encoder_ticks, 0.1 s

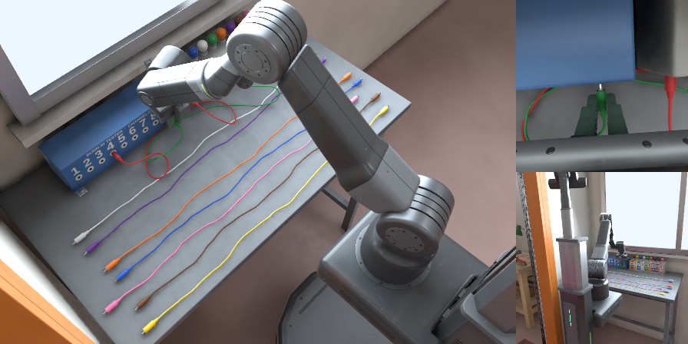R joints -16 55 70 -4 45 19, 687 105 847, 17 0 -98, 1 -100 0, 11. Torso joints 443. Base. Camera -32 518 1847, 38 -38 -84, -71 -71 0
1861,2673,2845,2001,2565,2260,11,443,0,0,2048

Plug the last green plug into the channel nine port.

1863,2676,2836,2002,2570,2257,0,443,0,0,2048
